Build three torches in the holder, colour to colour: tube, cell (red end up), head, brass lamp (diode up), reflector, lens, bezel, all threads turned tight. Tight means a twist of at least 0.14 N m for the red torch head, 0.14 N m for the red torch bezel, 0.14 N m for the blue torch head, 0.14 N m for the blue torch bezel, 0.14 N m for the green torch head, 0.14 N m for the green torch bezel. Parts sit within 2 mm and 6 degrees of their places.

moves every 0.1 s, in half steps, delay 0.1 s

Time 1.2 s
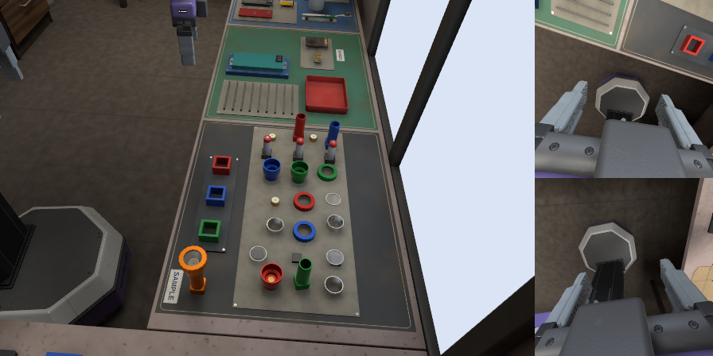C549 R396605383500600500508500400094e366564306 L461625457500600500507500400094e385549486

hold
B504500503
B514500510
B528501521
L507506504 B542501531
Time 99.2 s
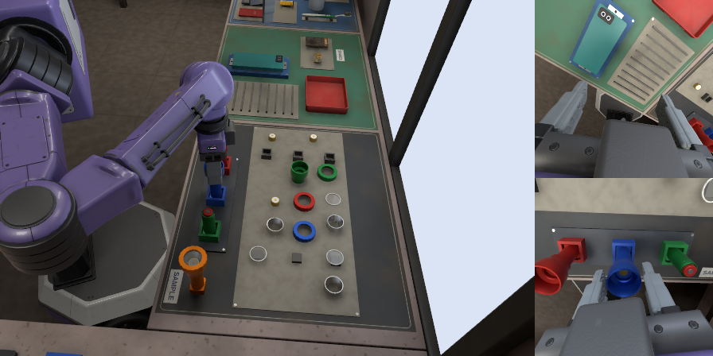C549 R479656391500600500523500403049e437601319 L501625507500600500535500406094e420549514

hold
hold
hold
R500500500500544500488
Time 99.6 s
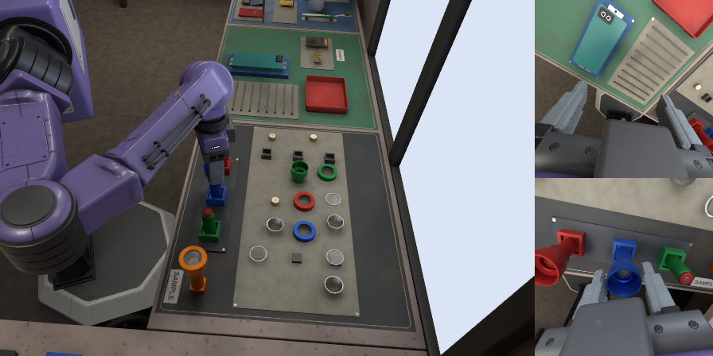C549 R479656391500600500531499405049e437601319 L501625507500600500535500406094e420549514

R500500500500586500500
R500500500500622500500
R500500500500634500493
R500500500500638500500
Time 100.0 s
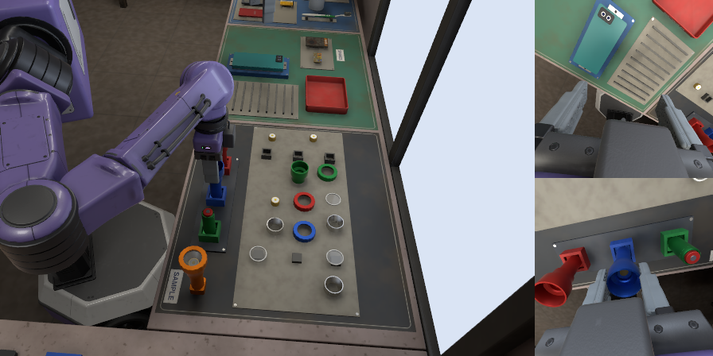C549 R479656391500600500485500401041e437601319 L501625507500600500535500406094e420549514

R500500500501638498500
R500500500501638498504
R500500500501638498500
R500500500500638500500
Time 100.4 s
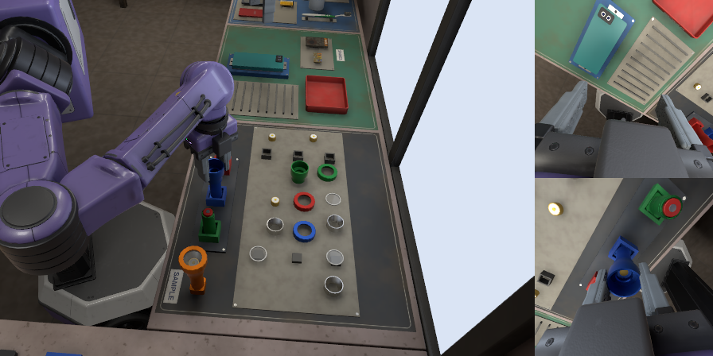C549 R479656392500600500419500441041e437602319 L501625507500600500535500406094e420549514

R500500500500638500500
R500500500500638500500
R500500500498638499500
R500500500498638499500
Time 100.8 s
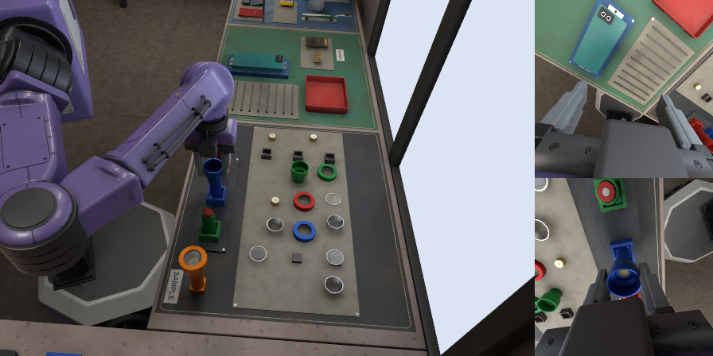C549 R479656392500600500401500515041e437602319 L501626507500600500535500406094e420549514

R500500500498638499500
R499500497500640500500
R499500497500640500500
R498500499500640500500
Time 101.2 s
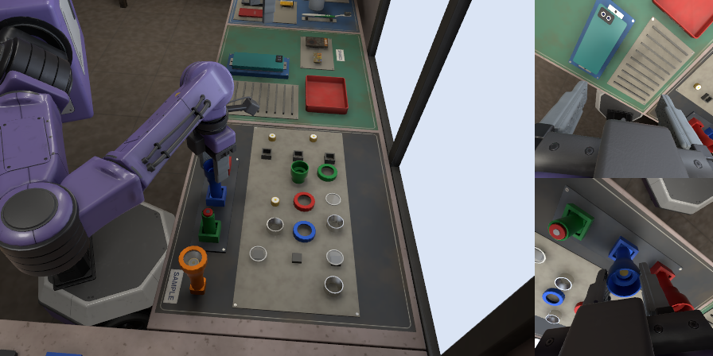C549 R479656392500600500441500581041e437602319 L501626507500600500535500406094e420549514

R498500499499638502500
R498500499499638502500
R498500499499638502500
R500500500499638502500
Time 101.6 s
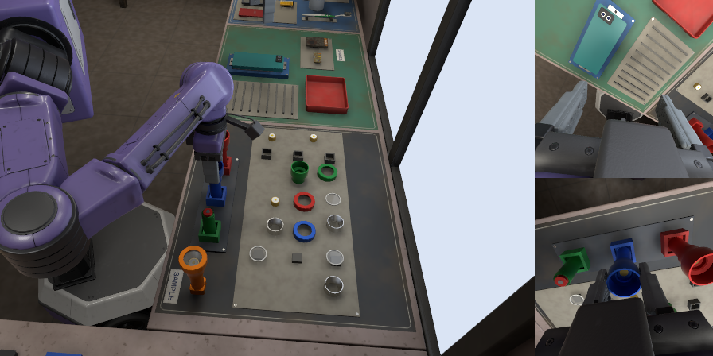C549 R479656392500600501516499599041e437604319 L501626507500600500535500406094e420549514

R498500499499638502500
R498500499499638502500
R498500499499638502500
R498500499499638502500e500510500
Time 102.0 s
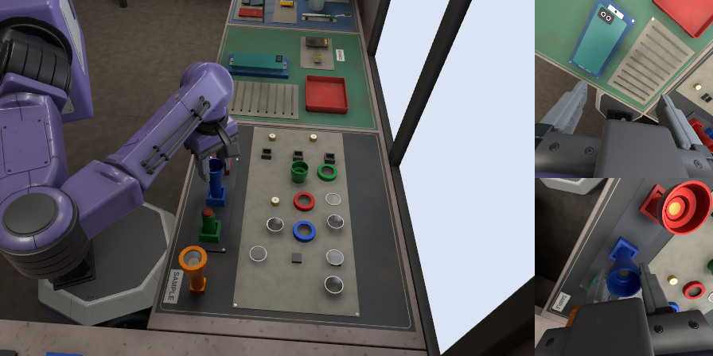C549 R479656392501600500581499559041e437604319 L501626507500600500535500406094e420549514

R498500499499638502500
R498500499499638502500
R498500499499638502500
R498500499500638500500
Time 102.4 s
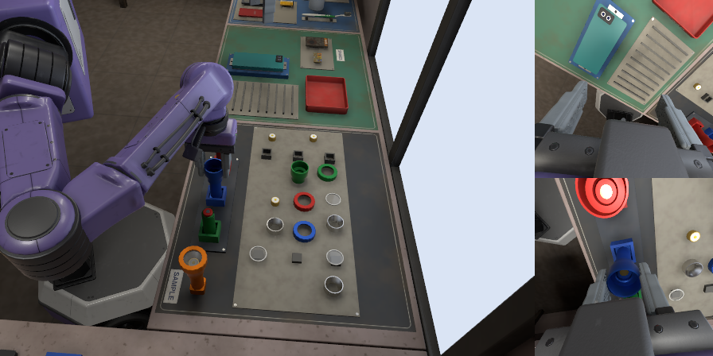C549 R479656391501600500599499485041e437606319 L501626507500600500535500406094e420549514

R497500501500632500500
R499500502500596500500
hold
hold
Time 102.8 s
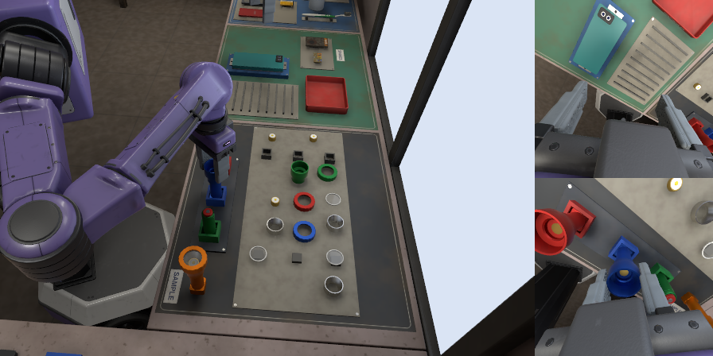C549 R479656391501600500568499426041e436608319 L501625507500600500535500406094e420549514

hold
hold
hold
R500500500500456500510
R500500500500410500508
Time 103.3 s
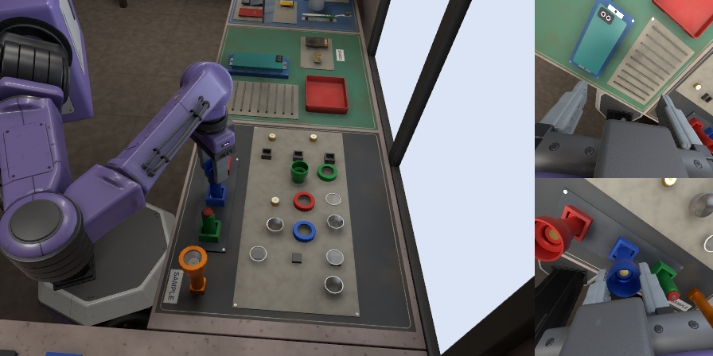C549 R479656392501600500564499423041e437608319 L501625507500600500535500406094e420549514

R500500500500374500500
R500500500500360500500
R500500500499358502500
R500500500499356502500
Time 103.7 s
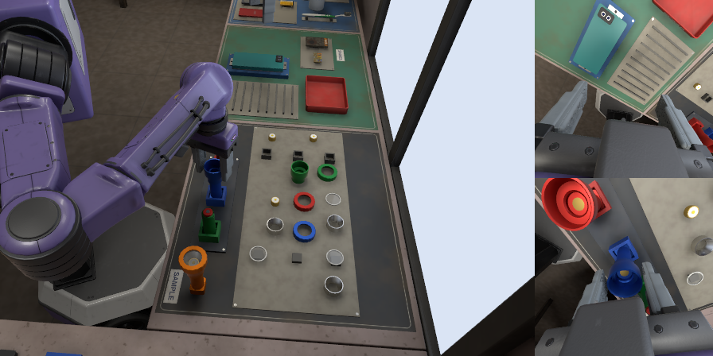C549 R479656392501600500596499472049e437606319 L501625507500600500535500406094e420549514

R500498500500356500500
R500498500500356500500
R498498499500356500500
R500500500500356500500
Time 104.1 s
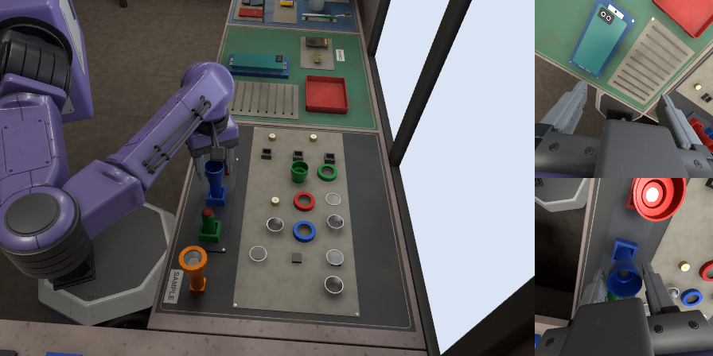C549 R479656392500600500586500551049e437604319 L501626507500600500535500406094e420549514

R500500500500356500500
R500500500500364500500
R500500500500402500500
hold
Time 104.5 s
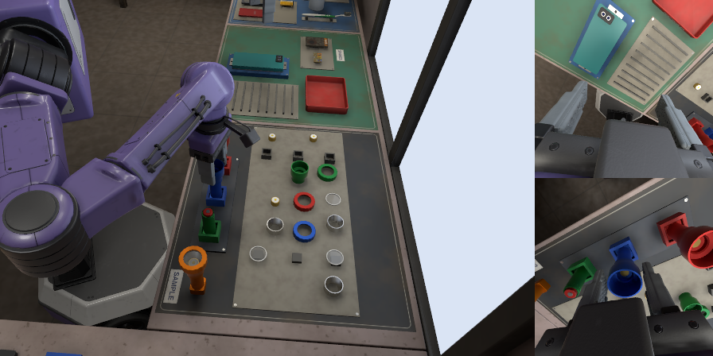C549 R479656391500600500523500597049e437603319 L501626507500600500535500406094e420549514

hold
hold
hold
hold
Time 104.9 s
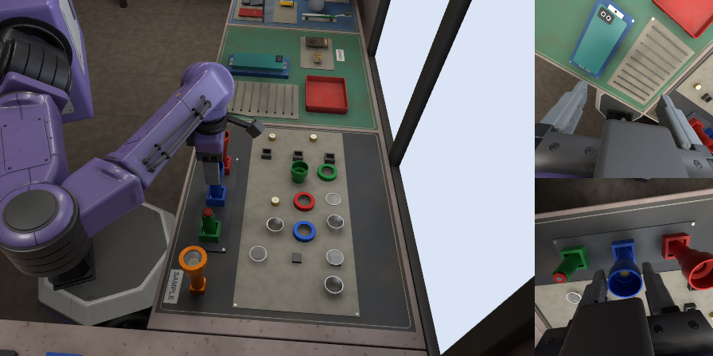C549 R479656391500600500500500600049e437603319 L501625507500600500535500406094e420549514

R499500502500536500488
R499500502500574500500
R500500500500604500493
R500500500500616500500
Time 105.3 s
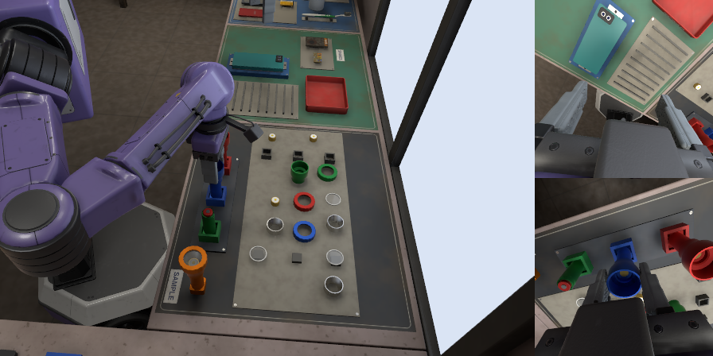C549 R479656392500600500523500597041e437603319 L501625507500600500535500406094e420549514

R500500500500618500500
R500500500500618500504
R500500500501618498500
R500500500500618500500
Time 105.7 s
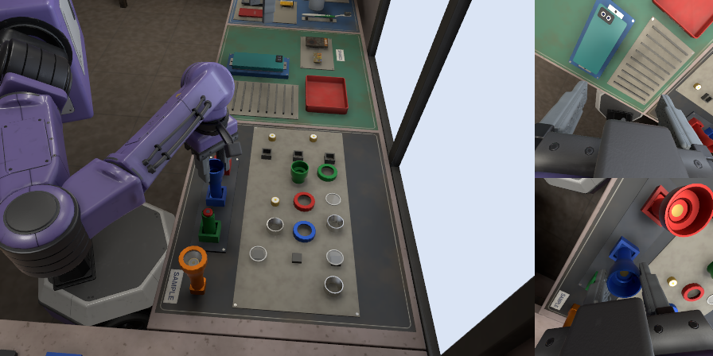C549 R479656392500600500578500562041e437604319 L501625507500600500535500406094e420549514

R500500500500612500500
R500500500500602500500
R500500500498582499500
R500500500498562499500
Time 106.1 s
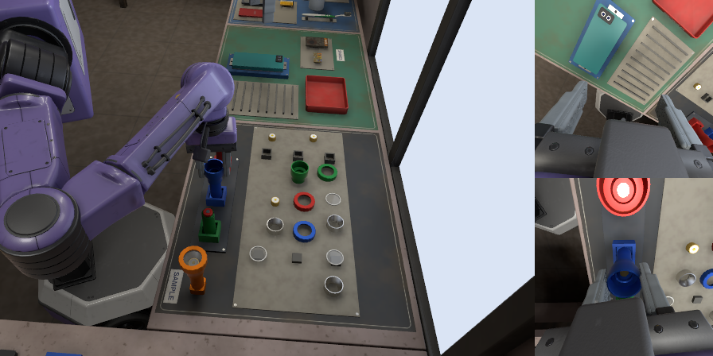C549 R479656392500600500600500505041e437605319 L501625507500600500535500406094e420549514

R500500500500538500500
R498500499500520500500
hold
hold
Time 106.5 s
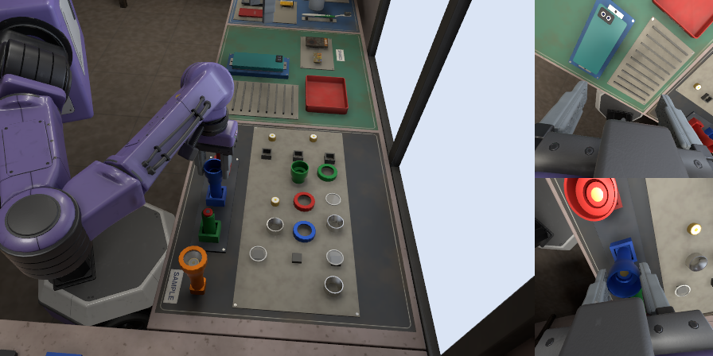C549 R479656392500600500599500484041e437605319 L501626507500600500535500406094e420549514

R500500500500502500500
hold
hold
R500500500500502500517
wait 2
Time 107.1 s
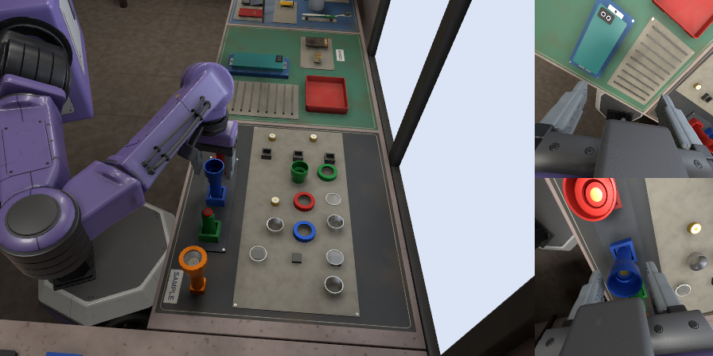C549 R479656392500600500599500483058e437605319 L501626507500600500535500406094e420549514

hold
R498488499
R497468501
R513452505500482500500
R538446514500448500500
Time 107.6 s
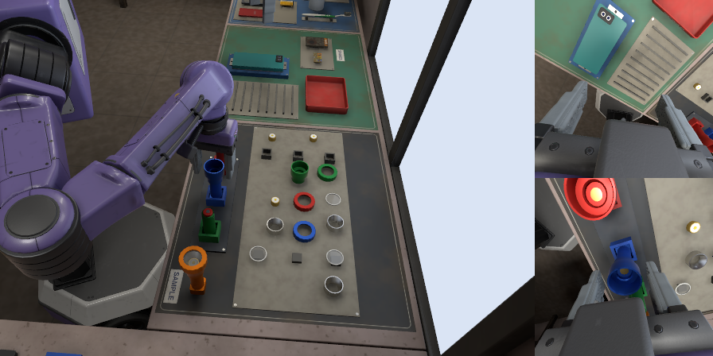C549 R479655391500600500598500483058e437605319 L501626507500600500535500406094e420549514

R566456524500412500500
R588472534500388500500
R599490540500378500500e573380558
R605500541500372500500
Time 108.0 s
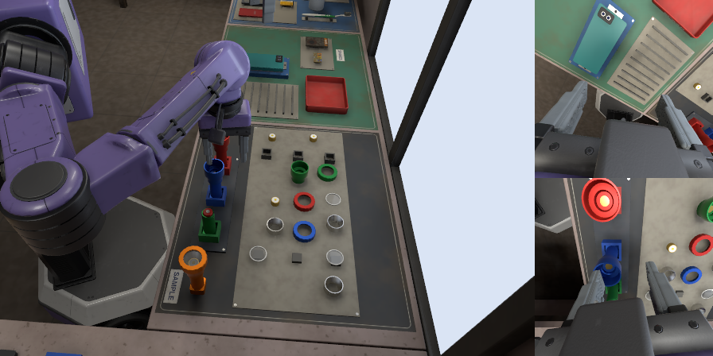C549 R487647394500600500598500522058e445591322 L501625507500600500535500406094e420549514

R607508542503370499500
R609514543503370499500
R607522542503370499500
R605530541501370498500
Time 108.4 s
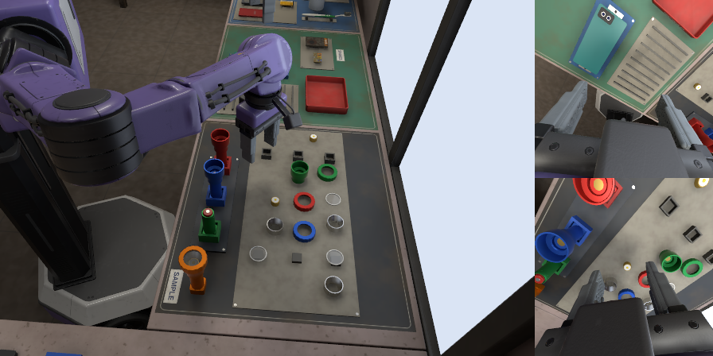C549 R504648401499600500558501581058e457576334 L501625507500600500535500406094e420548514

R597544539501370498500
R587562533501370498500
R568570525503382499500
R544572515503400499500
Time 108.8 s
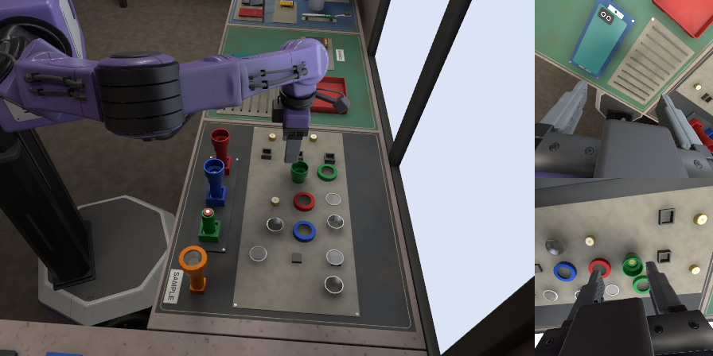C549 R521654407499600499488501599058e468573348 L501626507500600500535500406094e420548514

R523556508501428498500
R508534502501458498500
R503516499
hold
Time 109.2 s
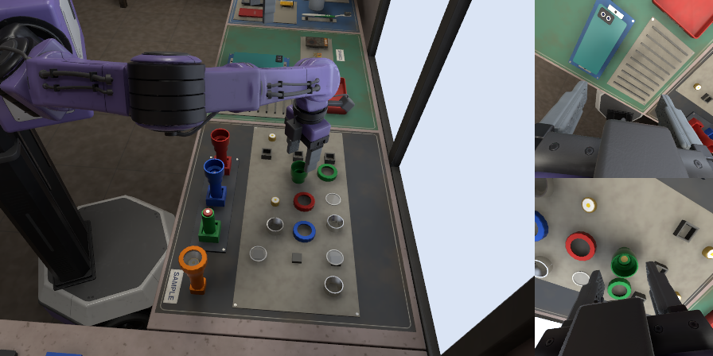C549 R526664410499600500444500583058e472577354 L501626507500600500535500406094e420548514

hold
R500500500
R500502500
R499512502
R499524502
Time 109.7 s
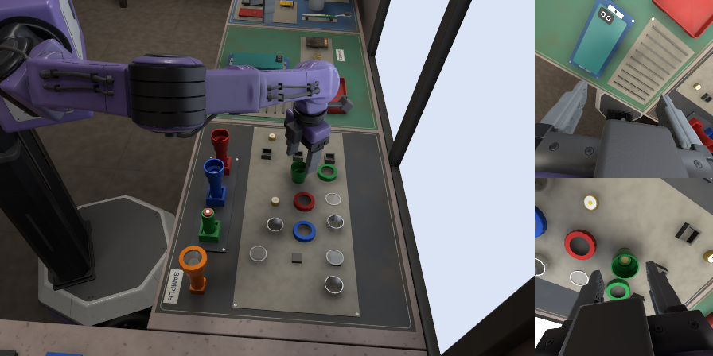C549 R527665409500600500442500582058e472577354 L501626507500600500535500406094e420548514

R499538502
R499546502
R500544500
R500536500
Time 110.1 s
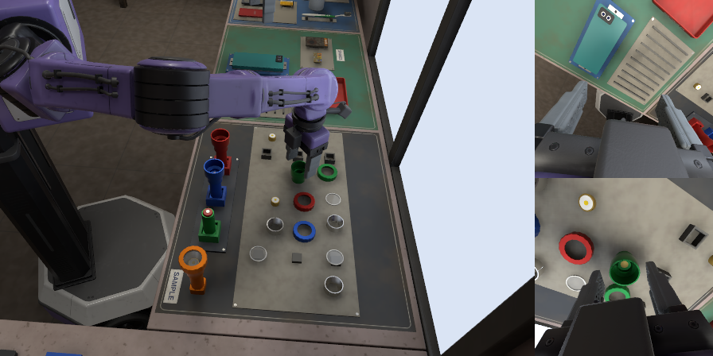C549 R527670410500600500443500582058e473579355 L501626507500600500535500406094e420548514

R500520500
hold
R500502500
hold
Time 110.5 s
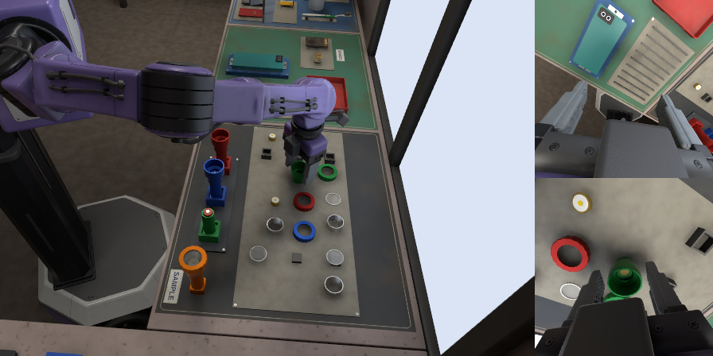C549 R527674410500600500442500582058e474581356 L501625507500600500535500406094e420548514

hold
R500500500498500499479
hold
hold
R500500500500500500493
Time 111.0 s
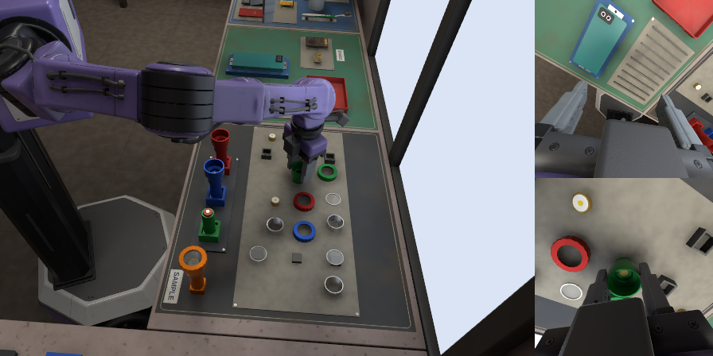C549 R527675410500600500442500582041e474581356 L501625507500600500535500406094e420548514

R500488500500496500500
R500468500500490500504
R493436496500468500500
R483404489500438500500
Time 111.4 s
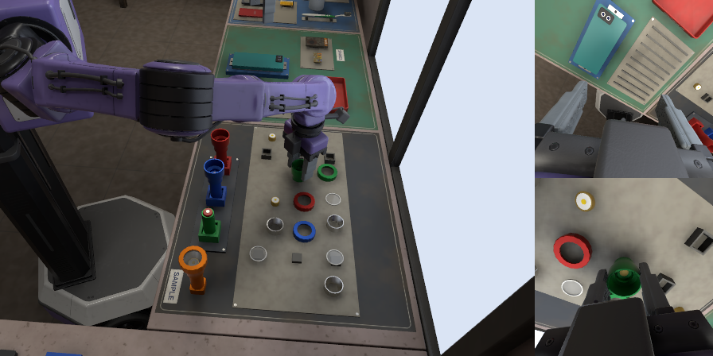C549 R527672410500600500440501580041e474581356 L501626507500600500535500406094e420548514

R467388473500412500500
R447386455500398500500
R425402437499390502500
R407426420498388504500
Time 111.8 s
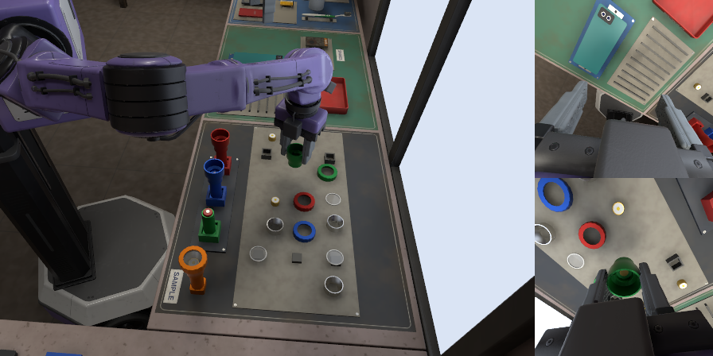C549 R521654405501600500410501543041e468574348 L501626507500600500535500406094e420548514

R395452412498388504500
R390474409498388504500e396578385
R391490412498390504500e396652389
R393498420499392502500e397706417
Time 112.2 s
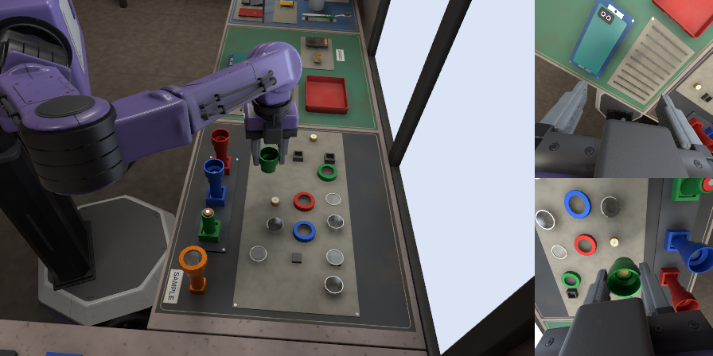C549 R505646390501600500402501482041e452577330 L501626507500600500535500406094e420549514

R396502419499396502500e392708448
R395502416497400501500e378664468 L500500500
R397504413497404501500
R412506423495418502500
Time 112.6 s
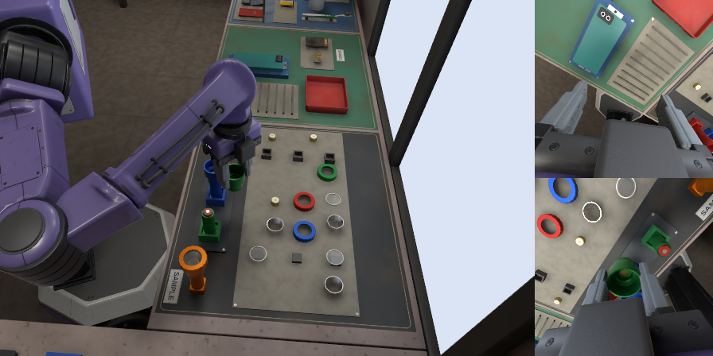C549 R488646377501600501429502429041e434610318 L501626507500600500535500406094e420549514

R435510440495438502500e406518488
R461508463496462503500e443498492
hold
hold
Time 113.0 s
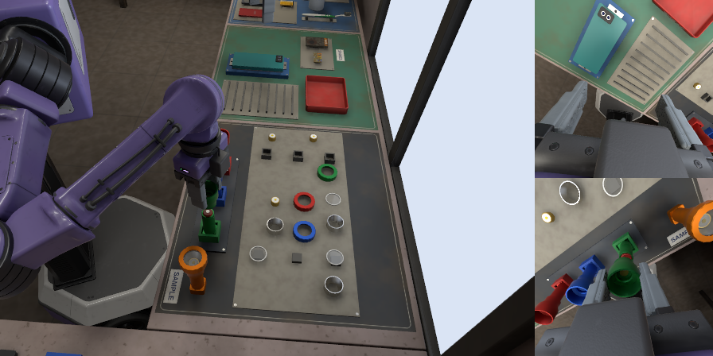C549 R478647368501600500457500410041e417617316 L500625507500600500535500406094e420549514

hold
hold
R500510500
R500520500e494498499
R502528501e490496497
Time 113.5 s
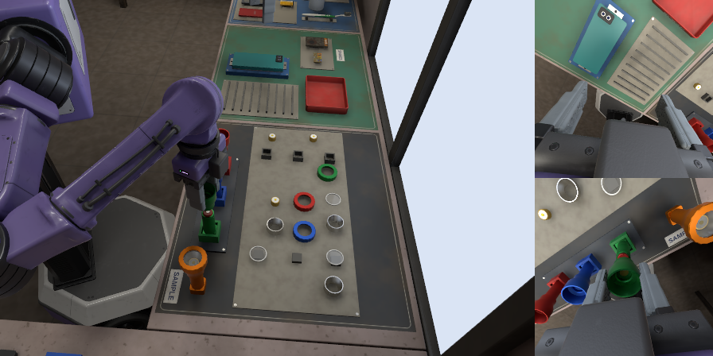C549 R477648368500600500458500409041e415616316 L501625507500600500535500406094e420549514

R499530502e490494497
R500530500
R499526502
R500518500
